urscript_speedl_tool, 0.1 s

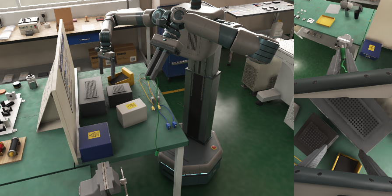R -309 809 1440, -7 99 -16, -76 5 64, 108. L -5 483 835, -49 73 -48, -71 -1 70, 16. Base. Camera 968, -2 58 82, 100 4 0

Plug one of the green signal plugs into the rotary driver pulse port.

speedl(in_tool([-0.055, 0.107, 0.037, -0.10, -0.45, 0.47]), a=5) # right
rq_move(40) # right
speedl(in_tool([0.068, 0.001, -0.060, -0.12, 0.10, 0.19]), a=5) # left
rq_move(255) # left
set_base([0.000, 0.000, 0.00])
